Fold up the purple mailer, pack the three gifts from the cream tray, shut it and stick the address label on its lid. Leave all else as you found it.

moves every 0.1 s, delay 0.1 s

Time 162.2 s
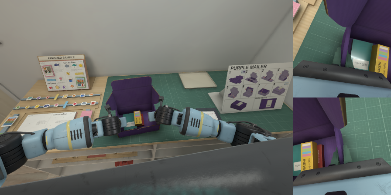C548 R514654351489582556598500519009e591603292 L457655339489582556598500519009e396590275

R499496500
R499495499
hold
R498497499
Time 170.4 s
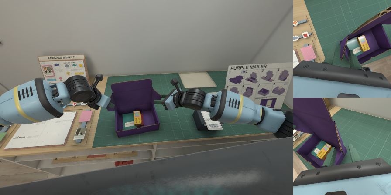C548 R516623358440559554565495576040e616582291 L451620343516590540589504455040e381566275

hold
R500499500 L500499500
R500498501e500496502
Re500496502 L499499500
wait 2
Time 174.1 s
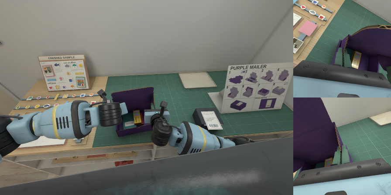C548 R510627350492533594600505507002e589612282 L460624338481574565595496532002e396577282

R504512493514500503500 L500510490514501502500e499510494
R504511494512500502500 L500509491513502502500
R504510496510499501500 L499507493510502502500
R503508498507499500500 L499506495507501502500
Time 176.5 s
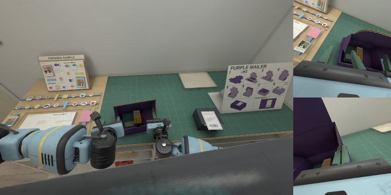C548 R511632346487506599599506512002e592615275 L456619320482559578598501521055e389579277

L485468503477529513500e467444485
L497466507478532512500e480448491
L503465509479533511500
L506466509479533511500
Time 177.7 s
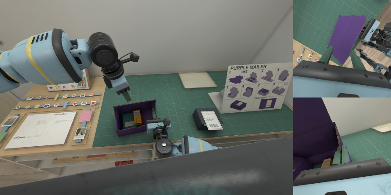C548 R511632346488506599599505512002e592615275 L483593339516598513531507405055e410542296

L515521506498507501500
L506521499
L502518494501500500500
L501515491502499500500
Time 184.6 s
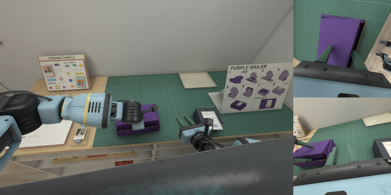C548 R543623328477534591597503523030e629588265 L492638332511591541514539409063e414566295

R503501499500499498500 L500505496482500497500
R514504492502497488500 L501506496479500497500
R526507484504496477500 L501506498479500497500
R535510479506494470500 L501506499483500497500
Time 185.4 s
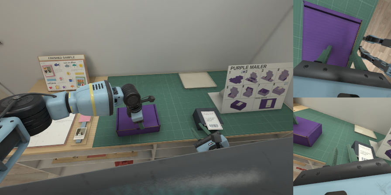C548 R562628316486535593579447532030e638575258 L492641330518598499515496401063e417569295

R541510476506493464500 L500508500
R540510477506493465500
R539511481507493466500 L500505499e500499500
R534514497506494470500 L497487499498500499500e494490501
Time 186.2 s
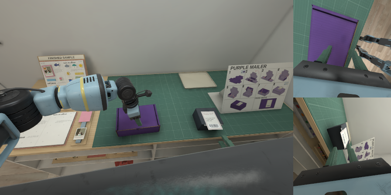C548 R590639310496526597499403526030e642567253 L484631330523597500518496402063e402563291

R498502506 L446489499503495488500e442501464
L447491499503494488500e447502460
L449491499503494489500e454501459
L456493499503496490500e464501463
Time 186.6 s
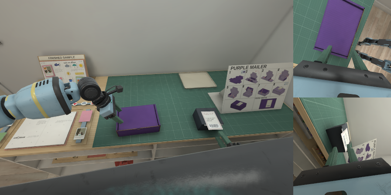C548 R591640313497526597499403526030e642568253 L464626330539592507525496403063e384563278

L465494500502497492500
L480496500501498496500
hold
R501501500
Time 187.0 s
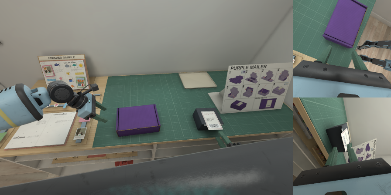C548 R591640313497526597499403526030e642568253 L449623329549587512530497405063e372563266

hold
R500500502
R498501514
R497501527
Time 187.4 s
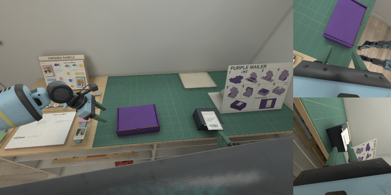C548 R591640313497526596499403526030e642568253 L449623329548587512529497404063e372563266

R498501529e497503510
R499500523
R499500512
R500500503
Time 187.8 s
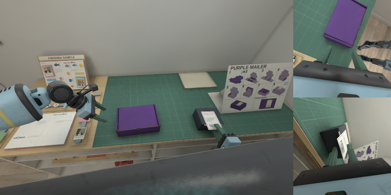C548 R590641325497526597499403526030e641569257 L449623329548587512529497405063e372563266

hold
hold
R500499500500500500470
R500498500
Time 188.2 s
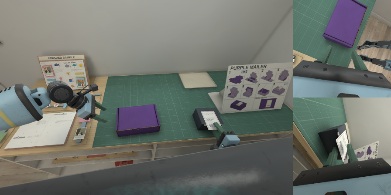C548 R590641326497526597499403526030e641569257 L449623329548587512529497404063e372563266

hold
hold
hold
hold
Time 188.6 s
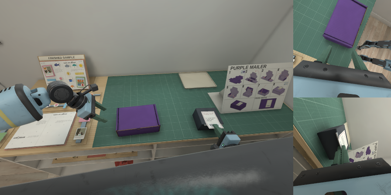C548 R590640326497526597499403526000e641569257 L449623330548587512529497404063e372563266

hold
hold
R500497499
R499491499
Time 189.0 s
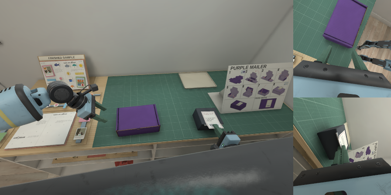C548 R590640326497525597499403525000e641569257 L449623329548587512529497405063e372563266

R500484499
R500481498
R500478499
R500477500
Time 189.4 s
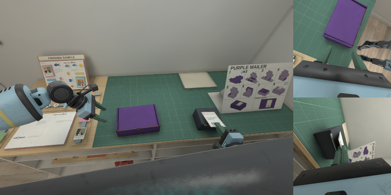C548 R590634326497526597499403526000e642564256 L449623329548587512529497404063e372563266

R500479500
R500483500
R500491501
R500497501
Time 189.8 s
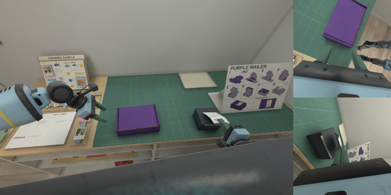C548 R590625325497526596499404526000e644557254 L449623329548587512529497404063e372563266

hold
hold
R479499502500499500500
R458499504500498500500
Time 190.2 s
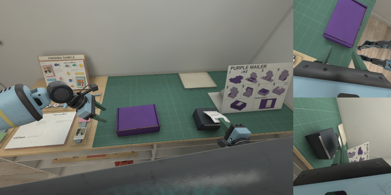C548 R589624326497526597499403526000e643559255 L449623329548587512529497404063e372563266

R445499505
R440498506500498500500
R438498506e472552525
R437498506500498500500
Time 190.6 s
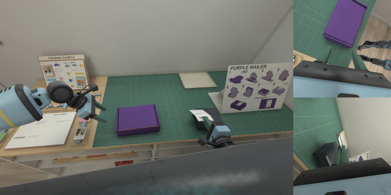C548 R564624328495526596499403526000e634580264 L449623329548587512529497405063e372563266

R437499506500497499500
R438500506
R438500506500498500500e449541524
R437499506500497501500e446534524
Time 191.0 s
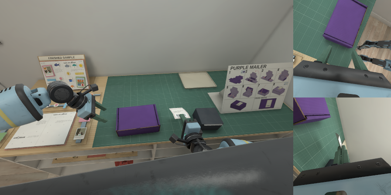C548 R540624331493526596498404526000e620597272 L449623330548587512529497405063e372563266

R437499506e444529521
R438500506500498500500e442524517
R439501505501498500500e443518514
R441503505500498500500e445513511
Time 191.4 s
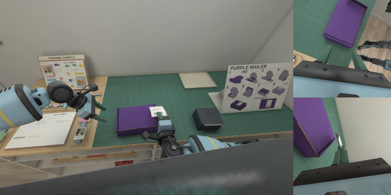C548 R512623334490526596497404526000e595610281 L449623330548587512529497404063e372563266

R450502505500498500500e453508508
R462502503500498500500e465505505
R480502501
R494501500
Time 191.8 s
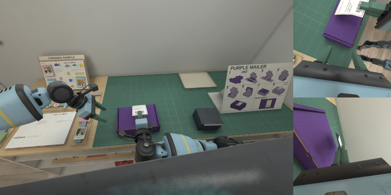C548 R490625336488526596497403526000e574614285 L449623330548587512529497405063e373563266

hold
hold
hold
hold
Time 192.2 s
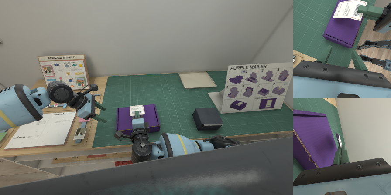C548 R488625335487526596497403526000e572615285 L449623329548587512529497405063e372563266

R501505498499500500500 L519507510500504490460
R501510497498500500500 L538514521500508481460
R501513499497500500500 L544517524499510479460
R500511500495500499500 L540513523500509481460
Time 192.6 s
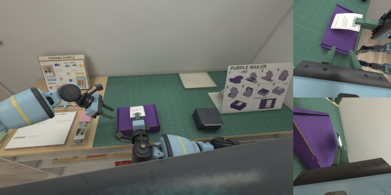C548 R489628335487529595496404528000e573615284 L462628336567574505518490402026e381573272

R500510498492500499500 L524508513501505488500
R500508496490500499500 L508502504501502495500
R500507496487500498500
R500508497485500498500
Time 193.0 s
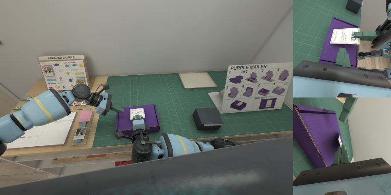C548 R489632334488540591495409540000e572616283 L468630340575566502512490401000e387579275

R500507498484500498500
R500507498483499497500e495496507 L503501500
R500506499483499497500 L516504501
R500505501484500498500 L530508503e517502513
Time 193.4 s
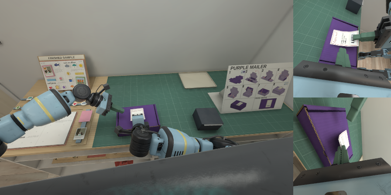C548 R489635333490565576491424564000e570615286 L471631340575566502512490401000e389580276

R500506501487500498500 L532512504
R500505501490500498500 L525512504
R500503500494500499500 L515513501
R500501500497500500500 L506512501
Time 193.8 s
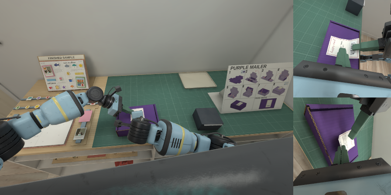C548 R489637333492576565490434575000e567614287 L481635341575566502512490401000e395581279

R500501500 L502508500
hold
L500500500
hold
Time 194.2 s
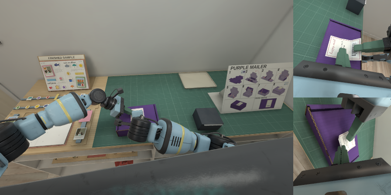C548 R489638333491577564490436576000e567614287 L482638341575566502512490401000e397583280

R500500500500500500513 L499501500
L500506500
L500511501
L500510500
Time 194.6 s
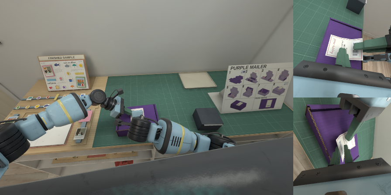C548 R489638333492577564490436576013e567614287 L482640341575566502512490401000e397584280

L499508499
R501497497 L499509498499500501500
R501493495
R501489492
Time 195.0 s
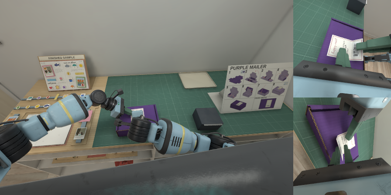C548 R489636332491577564490436576013e567614287 L482640342576565503512490401000e398585280

R501484489
R502479488
R502478488
R501486493
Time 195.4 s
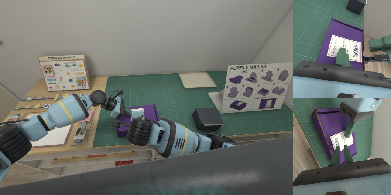C548 R490629327491577564490436576013e567614287 L482640342576565503512490401000e398585280

hold
hold
R500500501
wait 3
R499499502
hold
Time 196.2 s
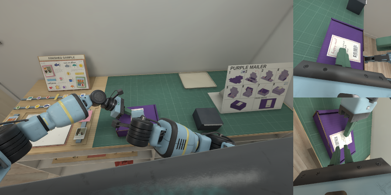C548 R490627326491577564490436576013e566613288 L482640342576565503512490401000e398585280

hold
hold
R499512510488500498487 L500501497
R498524519477500496500 L500495499
R498529518478500497500 L499493511
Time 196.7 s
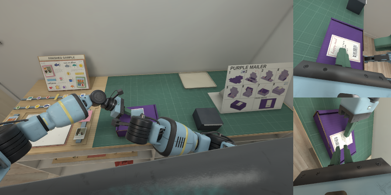C548 R490630329493584554489446583000e563612289 L482640341575566502512489401000e397584280

R498528511485500499500 L498496519
R500524505493500499500 L499505514
R500517501 L500510506
R499510499 L500510501
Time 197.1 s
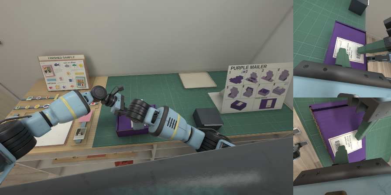C548 R489641333496593537488463592000e561612289 L482639347575567502512489401000e401584282

R500506499 L499508499
hold
hold
R500505499499500500500
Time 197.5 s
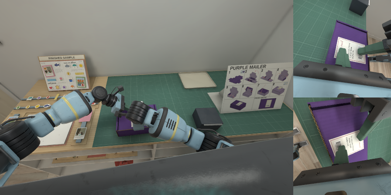C548 R489643333495592538488462592000e561613289 L482640348575566503512490401000e403585283

hold
hold
R500499499 L499501499e498495502
R500492499 L499494499
R500484500 L499486500
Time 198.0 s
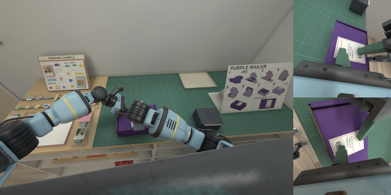C548 R489641332495593537488463592000e561612289 L482639347575566502512489401000e402584282

R500480500 L500481500
R500488499 L500488499
hold
hold
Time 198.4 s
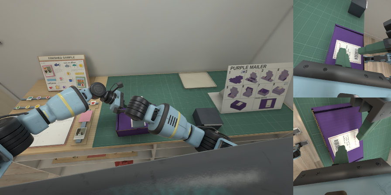C548 R489636333495593537488463592000e560611291 L482634347575567502512490401000e400581283

hold
hold
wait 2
R501502499
hold
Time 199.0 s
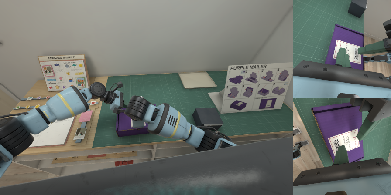C548 R489636333495593537488463592000e560611290 L482634347575567502512490401000e400581283

hold
hold
R504483496502500500540 L495486497500499501540
R510466491504500501540 L488472493500498502540
R519462484508500501540 L475473486500496505540e468477489
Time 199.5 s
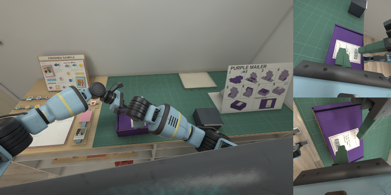C548 R490633331495592538488462592000e561611290 L481632346574567503513489401006e398580282

R527468477512500501540e526498501 L465486478499495507540e462478481
R530470474514500502540e539480518 L460490476499494507535e462480476
R530472475513500501528e545453538 L459490476499494508500
R528478479510500500500e537443540 L460491477499494508500
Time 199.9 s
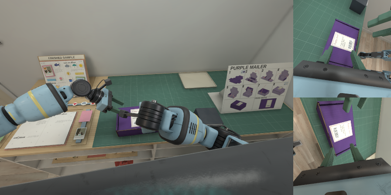C548 R500617323492584553489446584057e572607295 L467623339567573508522491403063e383570275

R523483483507500500500e524448531 L462491479500494507500
R513491490504500500500e512469517 L467494481499495506500
Re503489506 L474494485499496505500
L486497492
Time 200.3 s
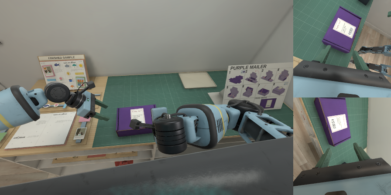C548 R509609316491576564490435576070e583587308 L451619329558580514531493405070e370563263

hold
L500500500
R501500500
hold
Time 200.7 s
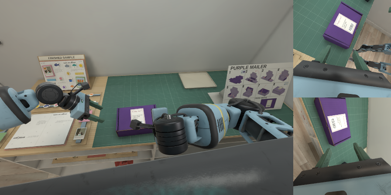C548 R509609316492577564490436576070e583586308 L447618327556582514533493406070e368562260

hold
hold
hold
hold
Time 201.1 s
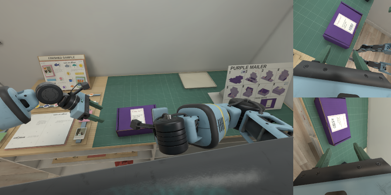C548 R509609316492577564490436576070e583586308 L447618327556582514533493406070e368562260

hold
hold
hold
hold
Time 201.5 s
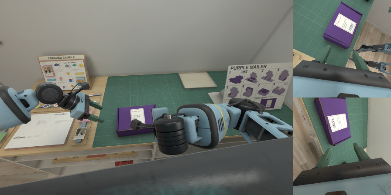C548 R509609316492577564490436576070e583586308 L447618327556582514533493406070e368562260

done
